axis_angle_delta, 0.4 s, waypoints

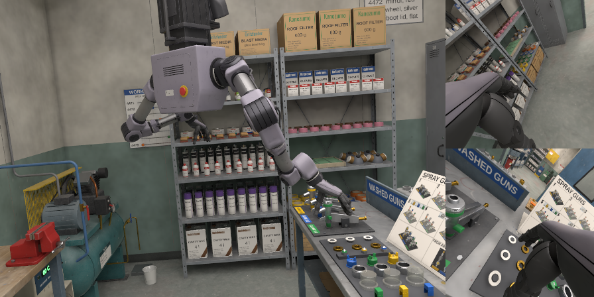R 172 -537 132, 0 0 -100, 64 -76 0, 96, tips 15 -12 123, 26 105 124, 5 106 125, -16 106 122, -40 102 103. L 401 362 363, 0 0 -100, -100 0 0, 96, tips 15 12 123, 26 -105 124, 5 -106 125, -16 -106 122, -40 -102 103. Base. Camera -1090 -1135 583, 74 66 -13, 66 -75 -8

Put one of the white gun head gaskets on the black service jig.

right position: 0.0 0.0 0.0; index: 0.0 0.0 0.0; ring: 0.0 0.0 0.0
left position: 0.0 0.0 0.0; rotation: 0.77 0.63 -0.12 0.1
base: -0.6 -1.2 3.2
